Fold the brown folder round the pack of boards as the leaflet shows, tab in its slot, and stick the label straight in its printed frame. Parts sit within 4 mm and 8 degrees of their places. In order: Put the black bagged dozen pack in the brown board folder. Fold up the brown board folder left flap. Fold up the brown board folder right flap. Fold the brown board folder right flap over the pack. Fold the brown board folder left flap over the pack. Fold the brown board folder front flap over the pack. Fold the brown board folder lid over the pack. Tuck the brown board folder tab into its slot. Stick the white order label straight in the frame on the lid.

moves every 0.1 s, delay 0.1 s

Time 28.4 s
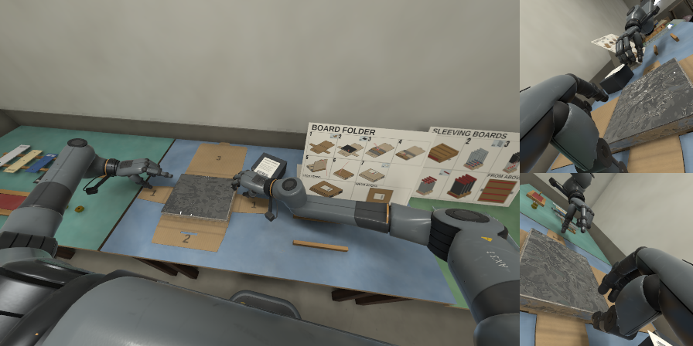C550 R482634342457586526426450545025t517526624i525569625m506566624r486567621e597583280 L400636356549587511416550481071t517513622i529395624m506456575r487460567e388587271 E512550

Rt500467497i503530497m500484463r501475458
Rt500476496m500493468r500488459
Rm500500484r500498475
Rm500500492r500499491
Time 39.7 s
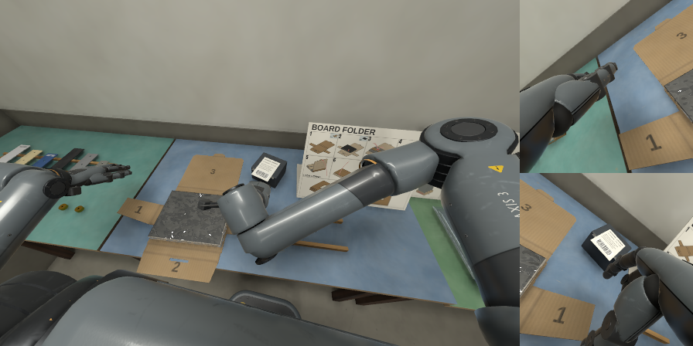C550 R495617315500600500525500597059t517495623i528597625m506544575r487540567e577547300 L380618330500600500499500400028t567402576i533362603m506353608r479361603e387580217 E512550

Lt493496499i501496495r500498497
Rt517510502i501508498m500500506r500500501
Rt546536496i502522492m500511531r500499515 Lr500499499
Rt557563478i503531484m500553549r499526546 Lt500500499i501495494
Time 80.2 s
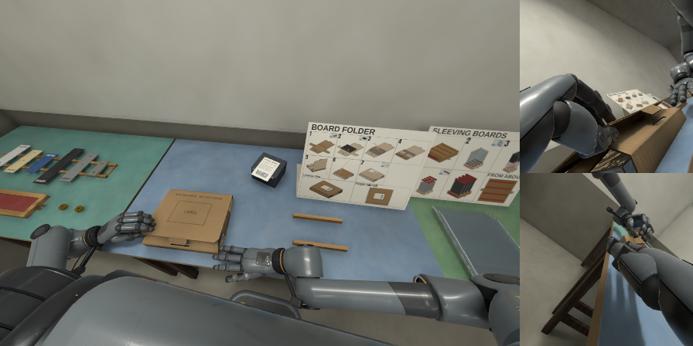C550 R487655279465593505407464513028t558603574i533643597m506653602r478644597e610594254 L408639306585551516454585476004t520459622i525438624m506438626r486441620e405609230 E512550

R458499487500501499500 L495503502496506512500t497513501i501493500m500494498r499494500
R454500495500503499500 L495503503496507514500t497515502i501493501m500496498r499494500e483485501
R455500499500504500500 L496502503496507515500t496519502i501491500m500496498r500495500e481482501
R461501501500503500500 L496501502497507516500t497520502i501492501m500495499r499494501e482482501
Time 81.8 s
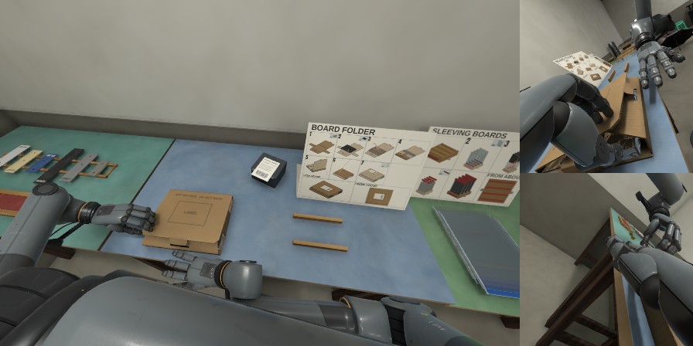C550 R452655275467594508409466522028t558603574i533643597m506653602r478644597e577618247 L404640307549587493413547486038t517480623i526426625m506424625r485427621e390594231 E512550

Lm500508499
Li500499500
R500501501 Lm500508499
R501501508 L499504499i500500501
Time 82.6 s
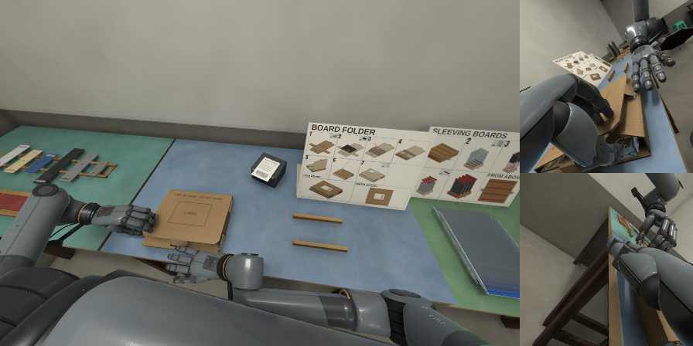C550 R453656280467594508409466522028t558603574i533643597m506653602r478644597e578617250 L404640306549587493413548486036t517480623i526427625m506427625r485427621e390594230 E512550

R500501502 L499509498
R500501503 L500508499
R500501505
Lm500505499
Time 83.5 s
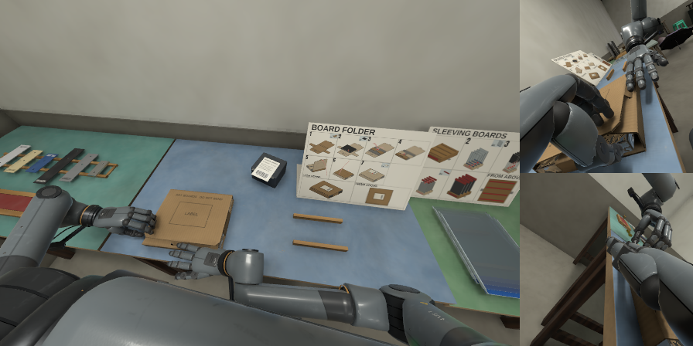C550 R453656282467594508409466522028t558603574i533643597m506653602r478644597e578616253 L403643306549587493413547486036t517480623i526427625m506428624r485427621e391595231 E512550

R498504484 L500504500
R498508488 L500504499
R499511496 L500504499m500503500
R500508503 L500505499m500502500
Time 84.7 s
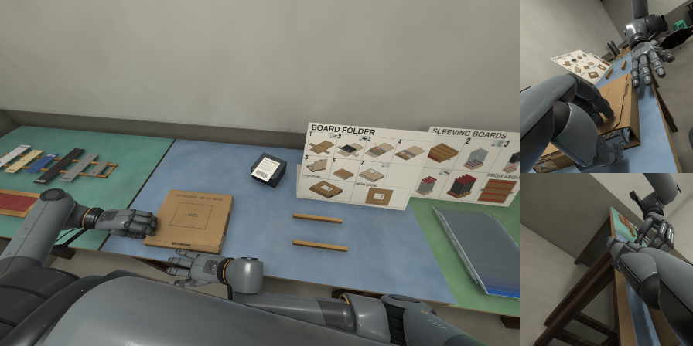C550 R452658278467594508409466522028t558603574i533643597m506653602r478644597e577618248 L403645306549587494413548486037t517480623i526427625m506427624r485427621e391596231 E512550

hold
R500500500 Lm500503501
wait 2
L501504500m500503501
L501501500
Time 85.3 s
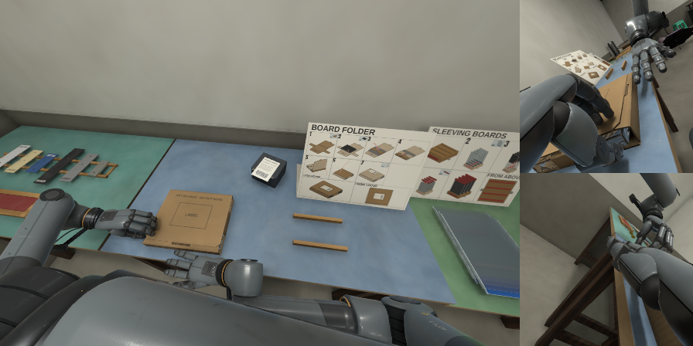C550 R453657277467594508409466522028t558603574i533643597m506653602r478644597e577618248 L403645306549587494413548486037t517480623i526427625m506427624r485427621e391596231 E512550

L501499500
L501498500m500502501
L500498500
Lm500499500
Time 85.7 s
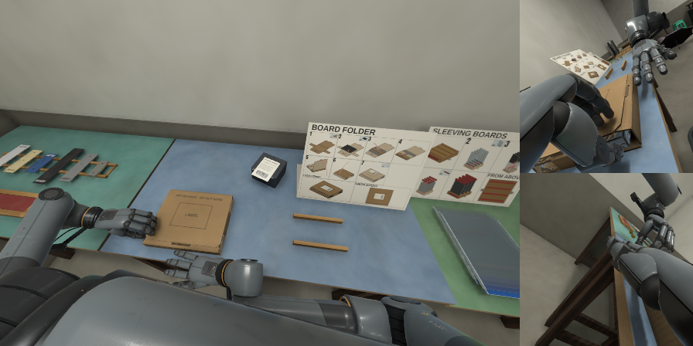C550 R453657276467594508409466522028t558603574i533643597m506653602r478644597e577618247 L403644306549587493413547485035t517480623i526427625m506429626r485427621e391595230 E512550

Lm500498499
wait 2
Lm500499500
R500500500 L501499499
L501499498
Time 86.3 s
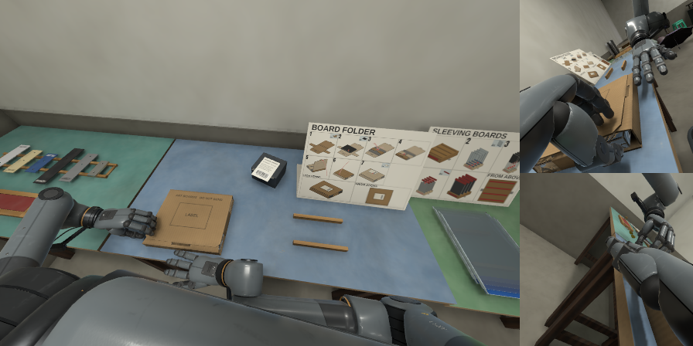C550 R453657276467594508409466522028t558603574i533643597m506653602r478644597e577618248 L403644306548587493413547485036t517480623i526427625m506427625r485427621e391595231 E512550

hold
hold
R501498500 L500498500
R506486503500501500500 L498493501
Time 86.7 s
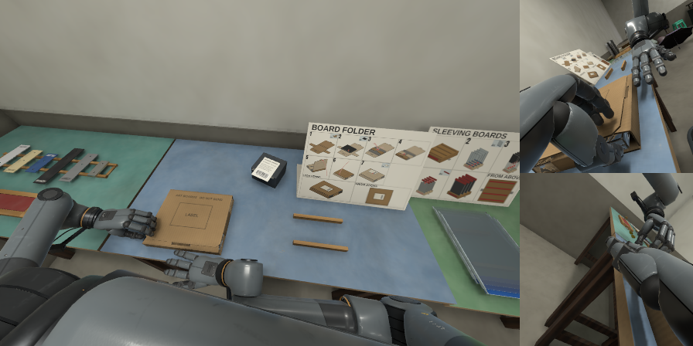C550 R453657277467594508409466522028t558603574i533643597m506653602r478644597e577618248 L404644305548587493413547485036t517480623i526427625m506427625r485427621e391595230 E512550

R512473505500502500500 L496488501
R515468506500502500500e515492509 L495485500
R515467506500502500500e515491510 L494484500e494492499
R515467506500502500500 L494485500e490486499
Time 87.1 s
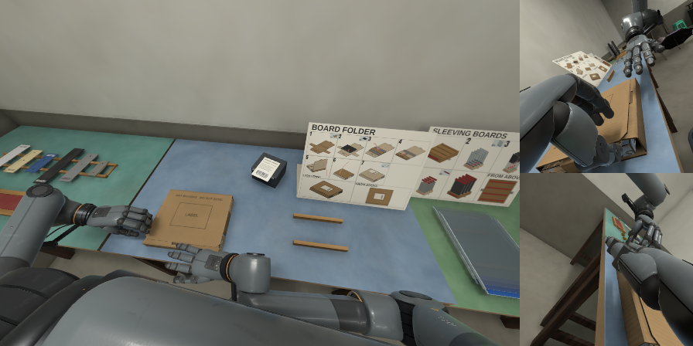C550 R458645279467594509409466525028t558603574i533643597m506653602r478644597e582616250 L402638305548587493413547485036t517480623i526427625m506427625r485427621e390594230 E512550

R513469506500502500500 L494486501e489483499
R508482503 L497492501e493489500
R503494501
L500500500
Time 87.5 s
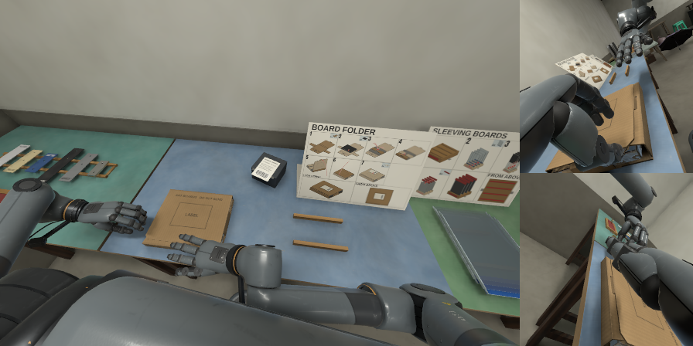C550 R463634280467594510410466527028t558603574i533643597m506653602r478644597e587613253 L400634306548587493413547485036t517480623i526427625m506427625r485427621e386588229 E512550

hold
hold
Rt511492504i499496505m500498502
Rt523467520i499489512m500487511r501494506
Rt513438538i497474521m500477517r502484514
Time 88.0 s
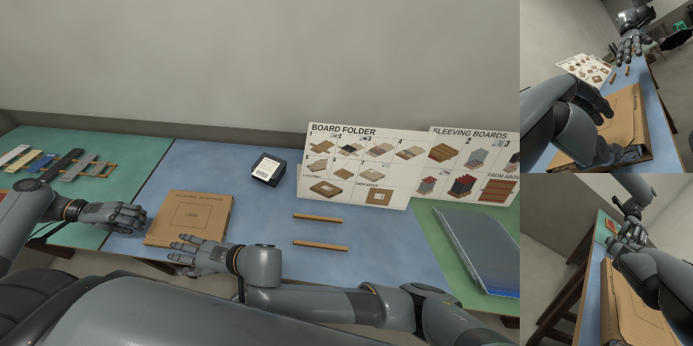C550 R462634280467594510410466527029t560602575i533642598m506652602r478644597e587613253 L400634306548587493413547485036t517480623i526427625m506427625r485427621e386588229 E512550

Rt479416544i497473519m500465518r503473519
Rt445419530m500470511r503472516
Rt446445511i499489505m500480505r502481509
R500500500t467471499m500491502r501490504
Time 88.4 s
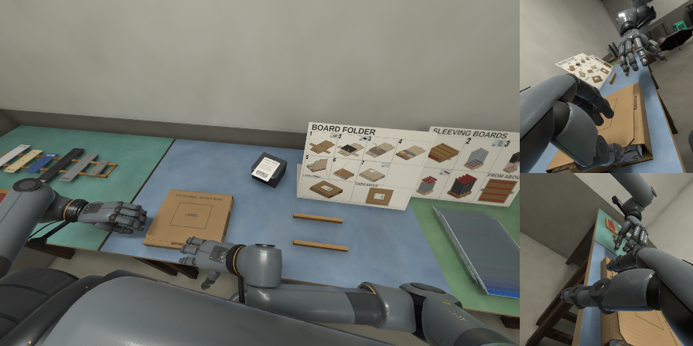C550 R462634280467594510410466527081t552516624i530610622m506616623r481617617e587613253 L400634306548587493413547485036t517480623i526427625m506427625r485427621e386588229 E512550

Rt486488497
Rr500498501 Li500499500
Lt515492501i501490500m500495501r500499501
Lt540475494i503466496m500474503r499487502
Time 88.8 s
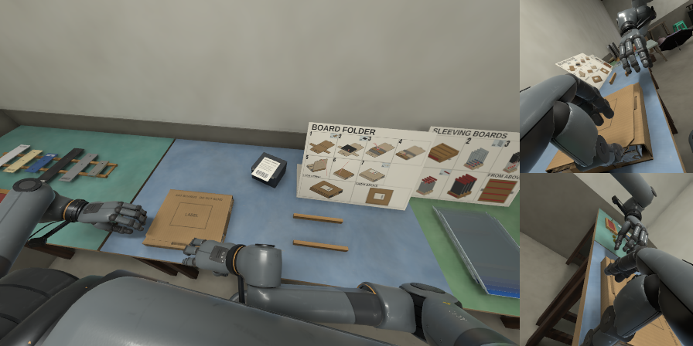C550 R462634280467594510410466527096t518488622i529605624m506607625r482608621e587613253 L400634306548587493413547485036t517480623i526427625m506427625r485427621e386588229 E512550

Lt550455478i506444482m500450497r497463498
Lt535441462i506448475m500437482r495446487
Lt501440457i504468478m500451476r495448476
Li502487488m500478486r497468479
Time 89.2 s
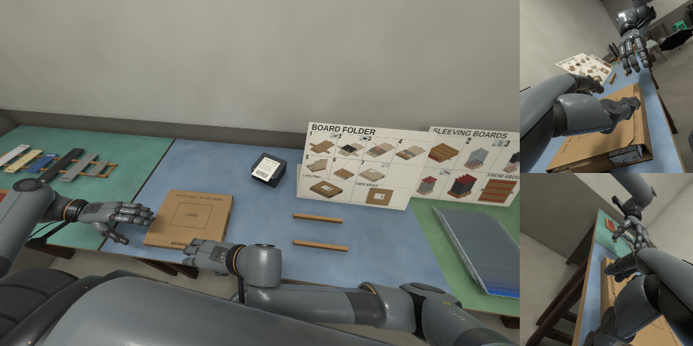C550 R462634280467594510410466527096t517487622i529605624m506607625r482607621e587613253 L400634306548587493413547485046t572437603i531372610m506376622r482389619e386588229 E512550

Lt486482488i501494494m500490491
Lt492495497m500494494r499495495
Li500498498
Re497504492 Lt496498499
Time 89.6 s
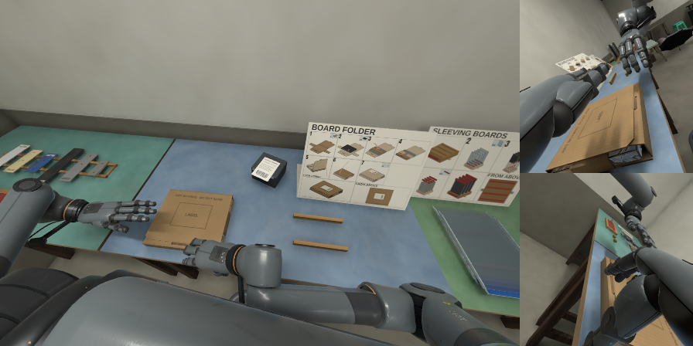C550 R462634280467594509410466527096t517487622i529605624m506607625r482607621e587613253 L400634306548587492413547485028t561398575i533358597m506349604r478357598e386588229 E512550

Re494509484 Lt493497500
R500499500t500505502i500498501m500498500r500498500e494509483 Lt497498500
R507497516500497504500t500510502i499493501m500493500r501493500e508495502 L497504503501499502500t496499500
R516493536499492509500t499513502i499489501m500488500r501488500 L494509507502498505500t499500500
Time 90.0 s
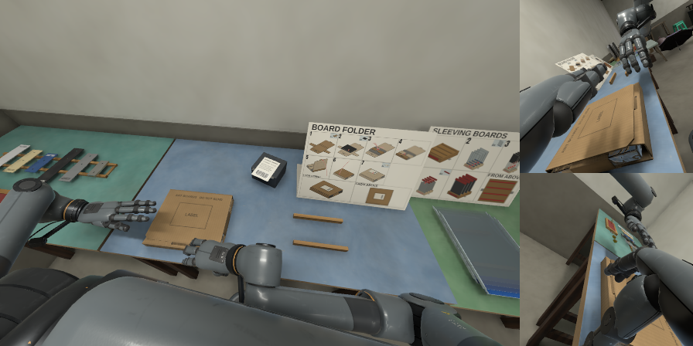C550 R462634281467594510410466527096t517488622i529604624m506607625r482607621e585615248 L400634306548587493413547485028t557396574i533357597m506347602r478356597e386588229 E512550

R522490548499490512500t499513500i499489500m500489500r501489500 L493511511502498507500t497499500
R523489550499491512500t500510500i499490500m500489500r501489500 L493512512502498507500t498499500
R518490540499494510500t500508500i499490500m500488500r501489500e524445545 L494510508502498506500t498499500
R512493528499497508500t500510500i499490500m500488500r501489500e515451536 L495507505502498505500t502501500
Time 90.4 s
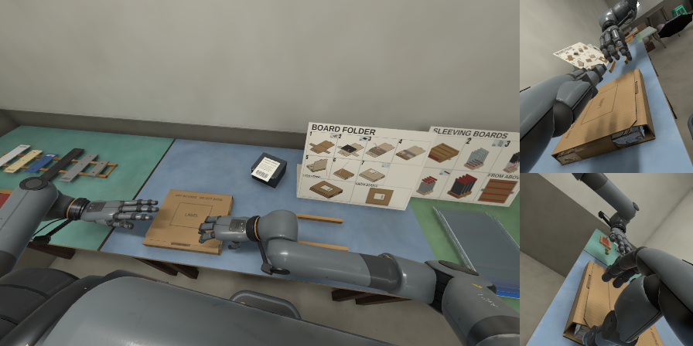C550 R470630298452588503414452515070t517505624i527590625m506593625r483592621e598599264 L396638310541591496410540484027t556396574i533357596m506347601r478356597e386588231 E512550

R508495520500498507500t500511500i499491500m500488500r501488500e507453532 L495505503502499504500
R508495518500498506500i499490500m500488500r501488500e500438539 L496505504502499503500
R510496523500501507500t500508500i499490500m500489500r501489500e491429541 L495508507502499504500
R512496529501503509500t500507499i499493499m500494499r500495500e487443530 L493511509502498506500
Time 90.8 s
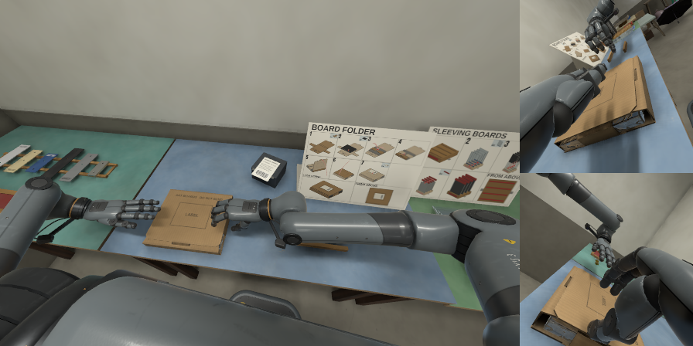C550 R473628308442582500419442511045t517516624i526577625m506577625r485577621e601575281 L394641312535594500408534483028t558397574i533357596m506347601r478356597e386589232 E512550

R510497524501505511500t500503499m500497499r500497500e494477511 L492512509502497507500
R507499514501508511500i500498500 L493511509502498507500
R504501508502511511500t500503500i500497500m500499500 L496506506502499505500
R503502505502513511500t500502500i500499500 L499502502
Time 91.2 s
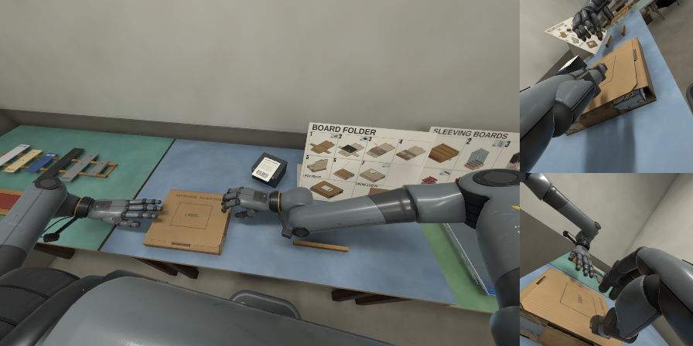C550 R477626317431572506430431516033t517521623i526570625m506571624r485571621e600563286 L391647316526597503405526481028t558397574i533357596m506347601r478356597e386589234 E512550

R501503504502514511500t500504499i500498499m500499500e509537476
R500504504502515511500t500500501i500501500e504533478
R500503503502515510500t500499500i500502500e501529481
R500502503502515508500m500500501
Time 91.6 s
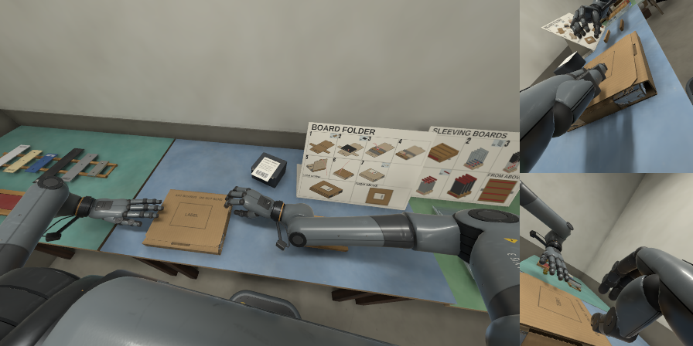C550 R478627321423559524448419528028t517525623i525568624m506570624r485571621e603580276 L390647317524597505405525481028t558397574i533357596m506347601r478356597e386589234 E512550

R501502504501516506500
R502502505501516505500
R502502504502516503500
R501501504501517501500
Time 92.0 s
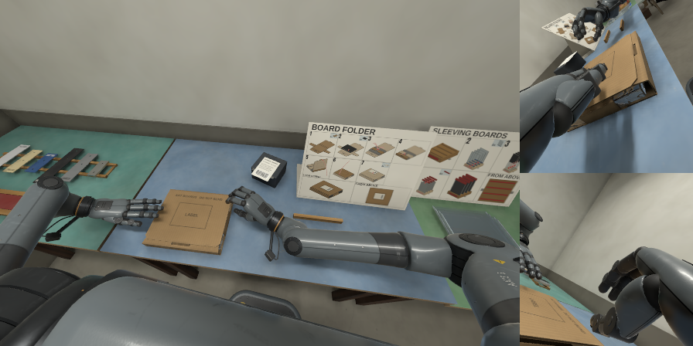C550 R479627324425550544464414537030t517523623i526570624m506570625r485571621e602590270 L390647317524597505405525481028t558397574i533357596m506347601r478356597e386589234 E512550

R502501504500517499500
R503500505500517497500
R504500505500518496500
R504500506500518496500
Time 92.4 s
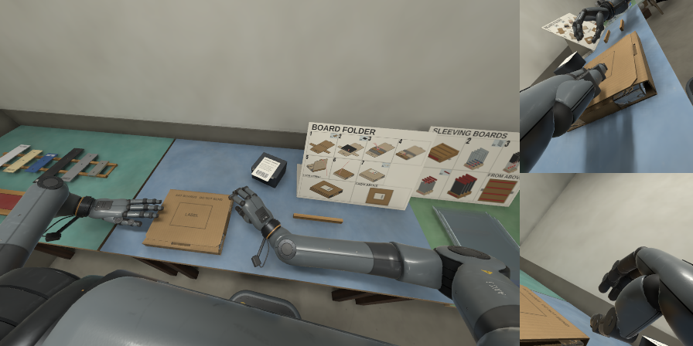C550 R481628327440550562474414545030t517523623i526570624m506570625r485571621e599596266 L390647317524597505405525481028t558397574i533357596m506347601r478356597e386589234 E512550

R503500507500517496500
R503500508500518497500
R504500508500518497500
R504500509500518497500e479514498
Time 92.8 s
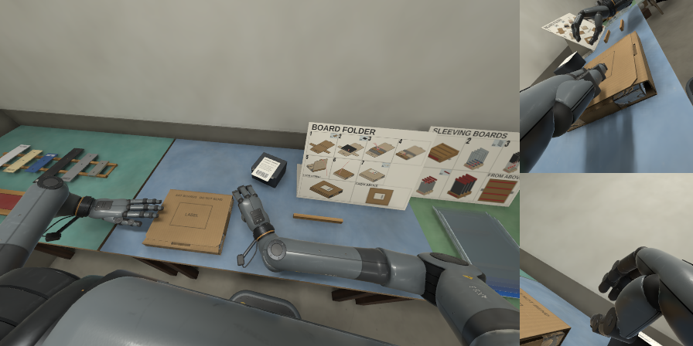C550 R483628330462553575484416551030t517523623i526570624m506570625r485571621e593602265 L390647317524597505405525481028t558397574i533357596m506347601r478356597e386589234 E512550

R504500510500519498500e476514498
R504500511500519499500
R505500511500518498500
R505500511499518498500
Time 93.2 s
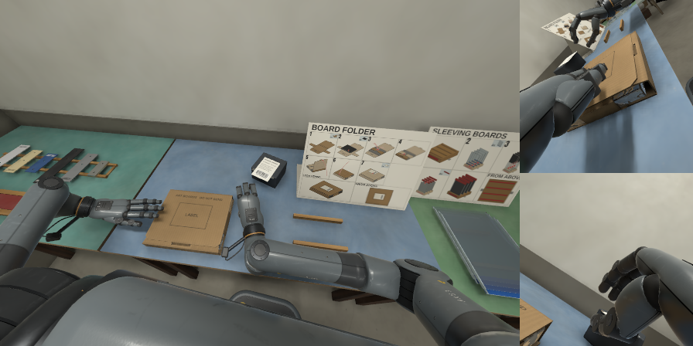C550 R486629335486555582496416555030t517523623i526570624m506570625r485571621e583609263 L390647317524597505405525481028t558397574i533357596m506347601r478356597e386589234 E512550

R505499512500518499500
R504499512500519499500
R504499512500519498500
R505500512500518498500e469503504
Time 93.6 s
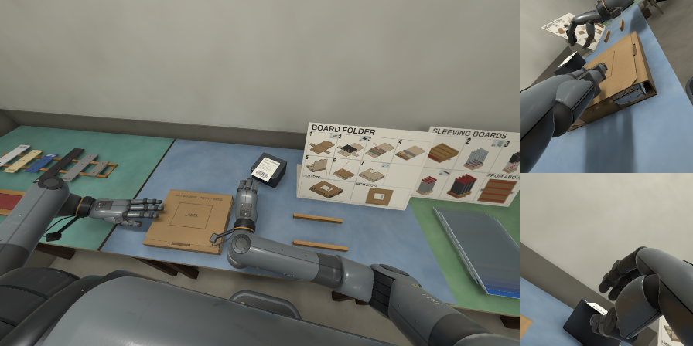C550 R489629340511556582511417555030t517523623i526570624m506570625r485571621e570614262 L390647317524597505405525481028t558397574i533357596m506347601r478356597e386589234 E512550

R506501514500517499500e471500506
R507503517500516499500e472498505
R510507520499514499500e476496507
R512511522499511499500e484490515
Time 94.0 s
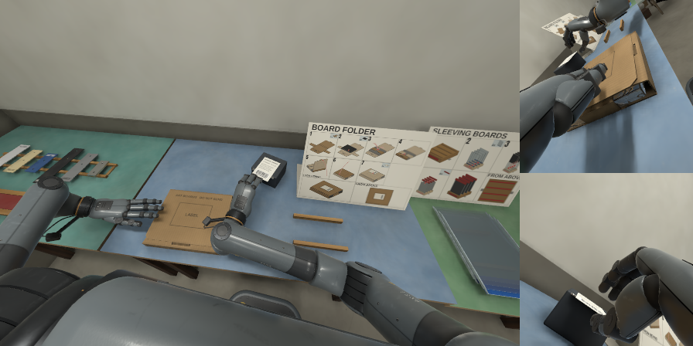C550 R493630347533556576523417551030t517523623i526570624m506570625r485571621e557614264 L390647317524597505405525481028t558397574i533357596m506347601r478356597e386589234 E512550

R509508516500507500500e492490515
R505503507
R501500501
hold
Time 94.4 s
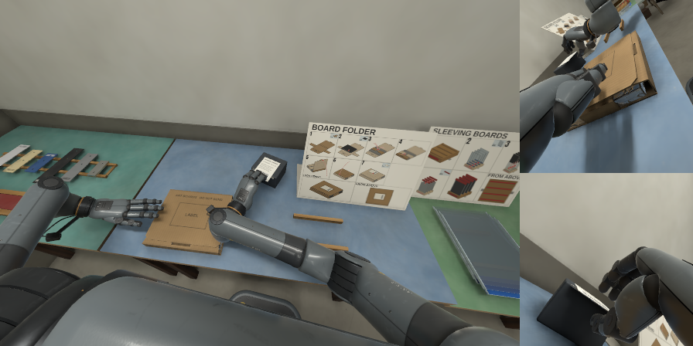C550 R497633353542556571529417548030t517523623i526570624m506570625r485571621e552611268 L390647317524597505405525481028t558397574i533357596m506347601r478356597e386589234 E512550

hold
hold
R505501508i500501500m500499499r500498500
R510502514t500503500i500499500m500498499r500495500
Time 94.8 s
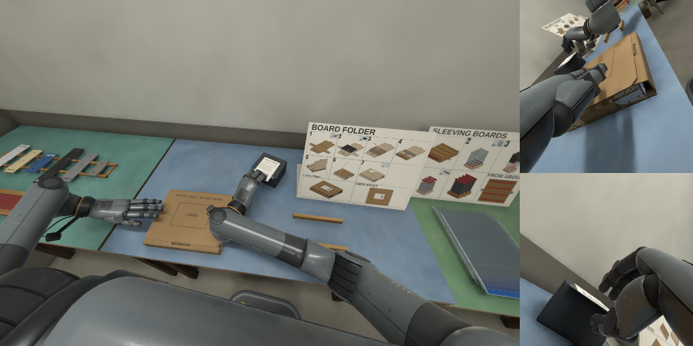C550 R497633353542556572529417548030t517523623i526570624m506570625r485571621e552611269 L390647317524597505405525481028t558397574i533357596m506347601r478356597e386589234 E512550

R511501515t500501501m500497500r500497500
R509500513t500504500i500496500m500496500r501494500
R505499508t500504500i500496500m500496500
R502498503t500505500i500496500m500495500r501494500
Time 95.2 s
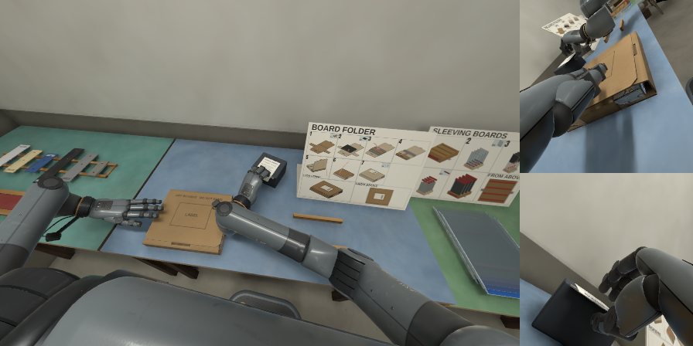C550 R501633359542556571529417548026t517525624i526569624m506566625r486566621e553610270 L390647317524597505405525481028t558397574i533357596m506347601r478356597e386589234 E512550

R501497501i500496500m500495500
R501497500t500504500i500496500m500495500r500496500
R501497501t500504500i500496500m500496500
Rt500504500i500496500m500495500r500495500
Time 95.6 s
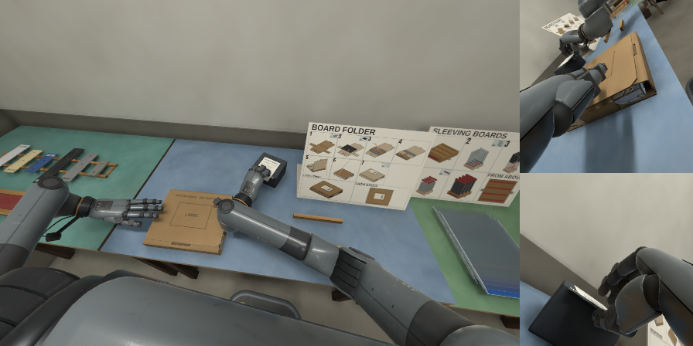C550 R501632360542556572528417548015t517530624i525563624m506560624r486560621e554610270 L390647317524597505405525481028t558397574i533357596m506347601r478356597e386589234 E512550

R500498501t500504500i500496500m500495500r501494500
R500498501t500504500i500496500m500495500r501494500
R500498500t500504500i500496500m500495500
Rt500505500i500495500
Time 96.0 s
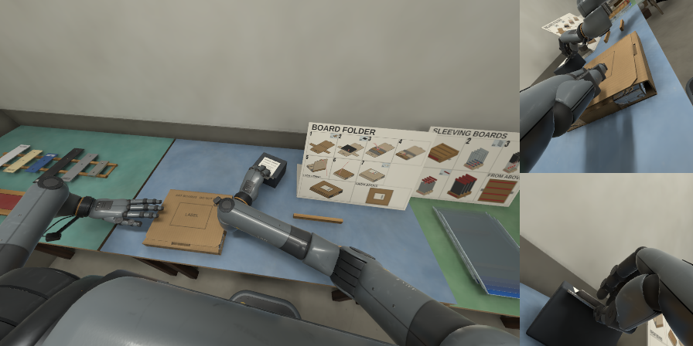C550 R502631361542556572528417548005t517535624i525559625m506554625r487553622e554610271 L390647317524597505405525481028t558397574i533357596m506347601r478356597e386589234 E512550

Rt500505500i500495500
Rt499500500i500495500m500500499
Rt500504498i500499499m500497498r500496499
Rt501508497i500498498m500496498
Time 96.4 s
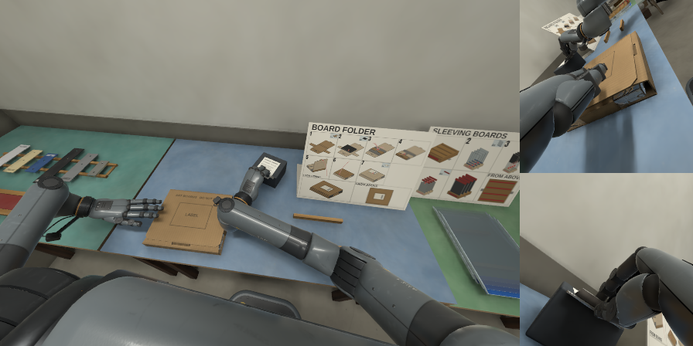C550 R501631361542556572528417548000t517538624i524553625m506553625r487552622e554610271 L390647317524597505405525481028t558397574i533357596m506347601r478356597e386589234 E512550

R501499500t501511496i500498498m500496498r500497499
R501491501501499499500m500496499
R501483502501497499500i500497499e511496505
R499481500503492499500e520496505
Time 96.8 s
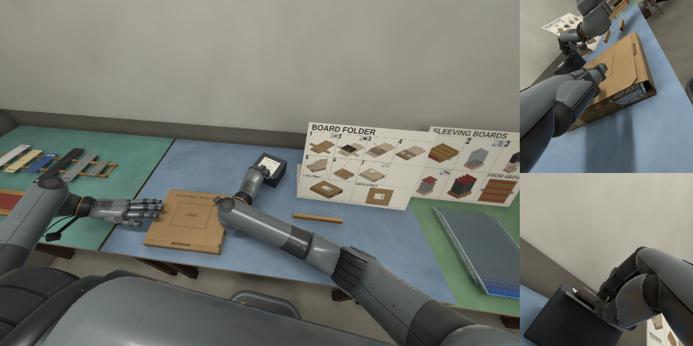C550 R502630361542555572527417548000t517539623i524553624m506552625r487549621e555610271 L390647317524597505405525481028t558397574i533357596m506347601r478356597e386589234 E512550

R497482498506487498500m500496498
R497484497506484498500
R495485496505483499500
R493489494504483499500
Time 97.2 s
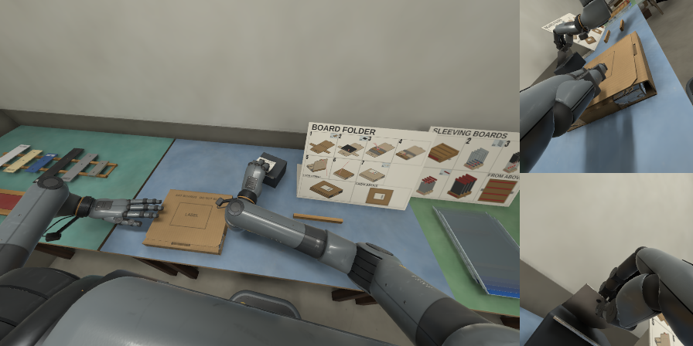C550 R500621361529549582517413546000t517540623i524553624m506551625r487548620e566608272 L390647317524597505405525481028t558397574i533357596m506347601r478356597e386589234 E512550

R490493492502482499500
R488496489500482499500e524491501
R486498487499482500500e522490502
R485499487499482501500e519490502
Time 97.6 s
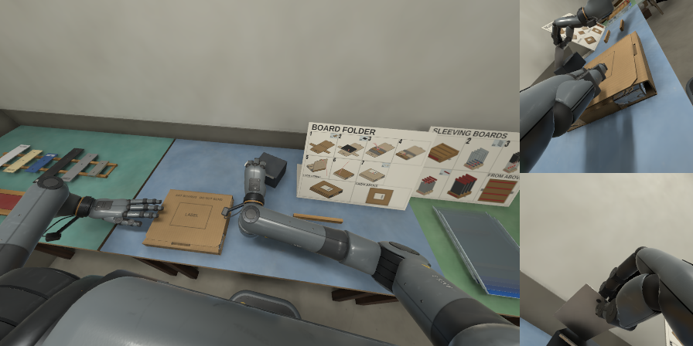C550 R495617357507546588503411546000t517540623i524553624m506551625r487548620e577605272 L390647317524597505405525481028t558397574i533357596m506347601r478356597e386589234 E512550

R484501487498482500500
R484500487498482500500
R484500486498482501500
R485501487497482500500
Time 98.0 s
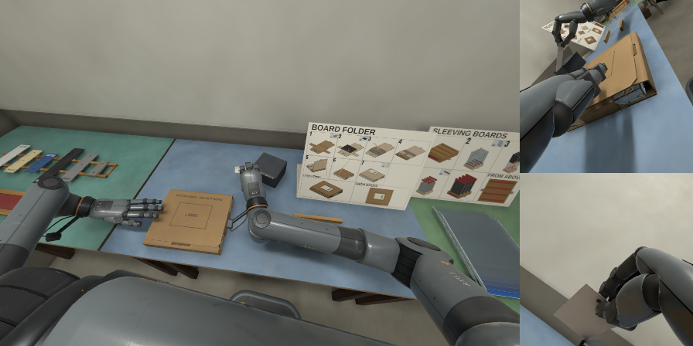C550 R487617351482548586490412547000t517540623i524553624m506551625r487548620e585601273 L390647317524597505405525481028t558397574i533357596m506347601r478356597e386589234 E512550

R485500488497482500500
R484499487498481500500
R484500487498481500500
R484500488497482500500
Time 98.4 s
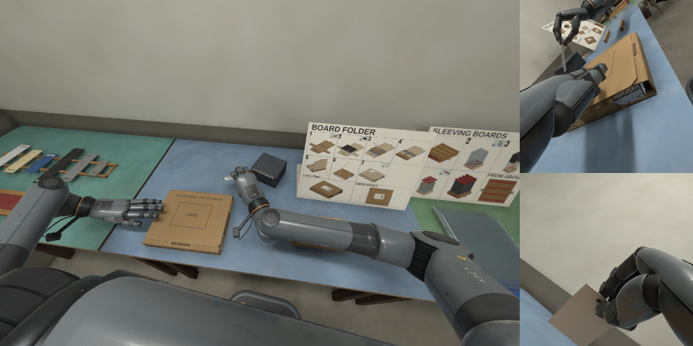C550 R479617345459551576476414545000t517540623i524553624m506551625r487548620e591595275 L390647317524597505405525481028t558397574i533357596m506347601r478356597e386589234 E512550

R484500488497482501500
R484500488498482501500
R484500489498482500500
R484500489498482500500
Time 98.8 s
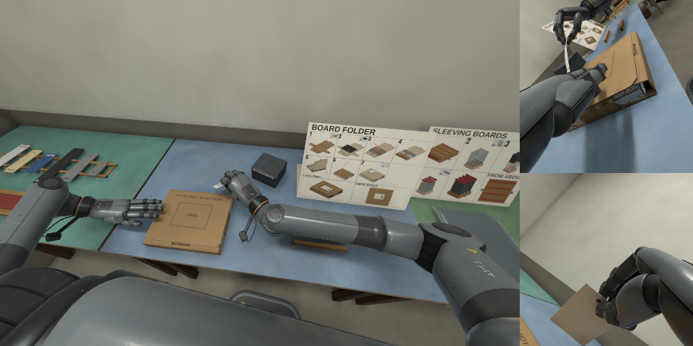C550 R471618339440553560465415540000t517540623i524554624m506551625r487548620e593591277 L390647317524597505405525481028t558397574i533357596m506347601r478356597e386589234 E512550

R483500488497481500500
R482499488497481500500
R482499488498482500500
R481500487498482501500t502508497
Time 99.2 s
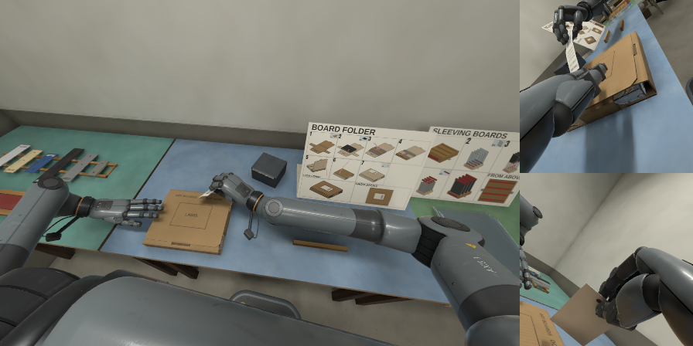C550 R462618333426555539454417531000t517540623i524554624m506551625r487548620e591590279 L390647317524597505405525481028t558397574i533357596m506347601r478356597e386589234 E512550

R481500487497481500500
R483501488497482499500
R483502488498483500500
R482506489498484500500
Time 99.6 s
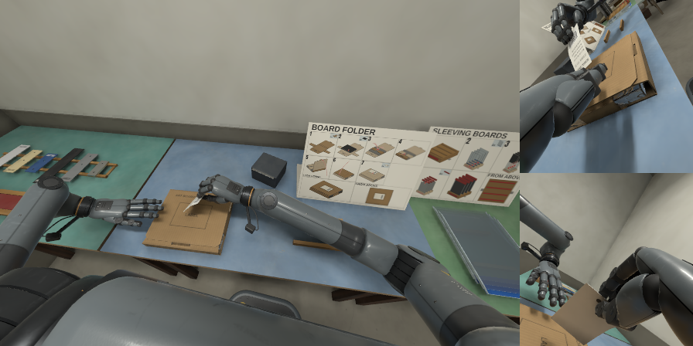C550 R454618327419557515446418520000t517540623i524554624m506551624r487548620e580607269 L390647317524597505405525481028t558397574i533357596m506347601r478356597e386589234 E512550

R483512491498486498500
R489522495499492495500
R494530498500497493500
R500527499500500494500
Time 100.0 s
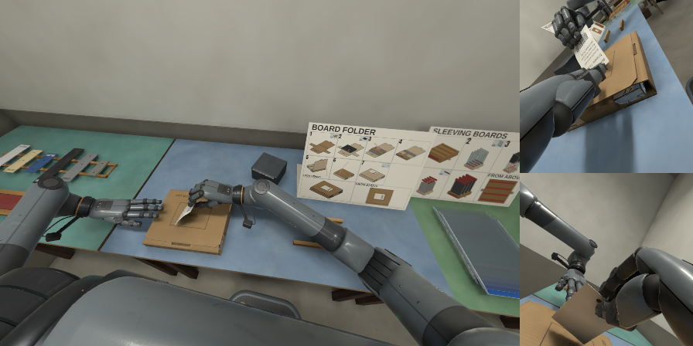C550 R447624323420560498441420511000t517540623i524554624m506551624r487548620e570609269 L390647317524597505405525481028t558397574i533357596m506347601r478356597e386589234 E512550

R504517500500500496500
R504508500
hold
hold
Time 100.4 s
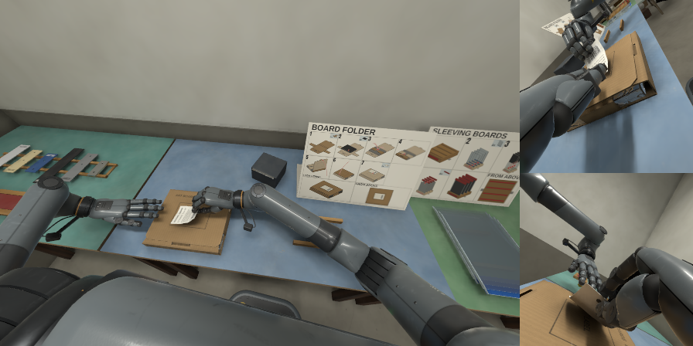C550 R448633323424565498436424511000t517540623i524554624m506551624r487548620e569609269 L390647317524597505405525481028t558397574i533357596m506347601r478356597e386589234 E512550

hold
R500501500508498499500
R500502501514497499500
R500501501510498500500
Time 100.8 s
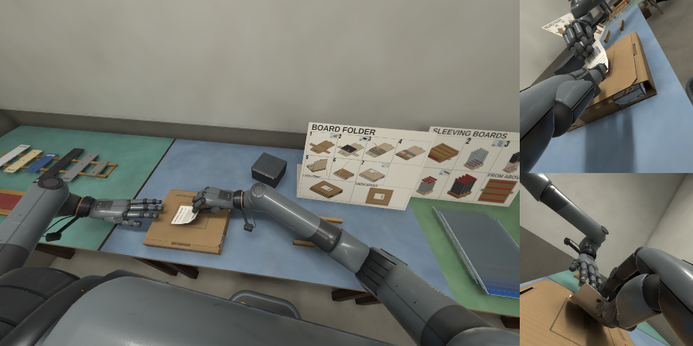C550 R448633323424565500435424506000t517540623i524554624m506551624r487548620e569610269 L390647317524597505405525481028t558397574i533357596m506347601r478356597e386589234 E512550

R500500501504499500500
hold
hold
R501503499501499499500
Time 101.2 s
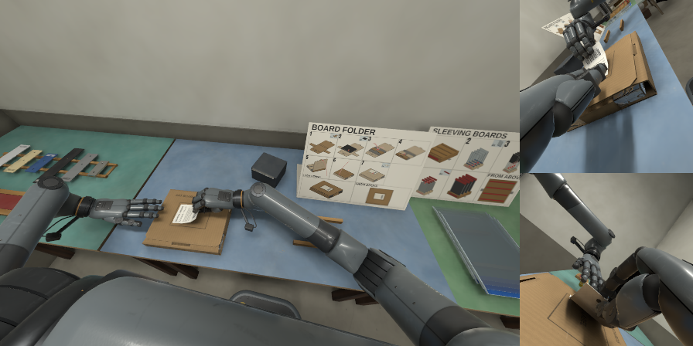C550 R448633324424565505435424498000t517540623i524554624m506551624r487548620e568610269 L390647317524597505405525481028t558397574i533357596m506347601r478356597e386589234 E512550

R502506498502499498500
R502507498501500497500
R501506499500500497500
R501506500500500497500
